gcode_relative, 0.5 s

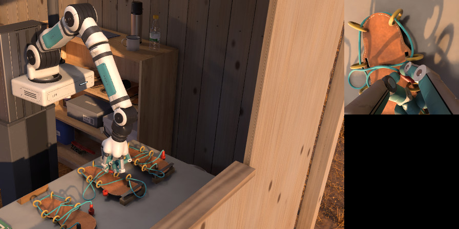R 530 -134 59, -25 -8 -96, 91 31 -26, 37, tips 0 25 106, 9 -4 148, 16 22 108, -16 22 108, -11 -2 148. Base. Camera 1419 -1240 975, -44 79 -43, 85 51 7

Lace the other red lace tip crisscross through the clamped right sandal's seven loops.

G91 G1 X1.5 Y3.9 Z-3.9 A-2.5 B-8.5 C-14.0 S36.8
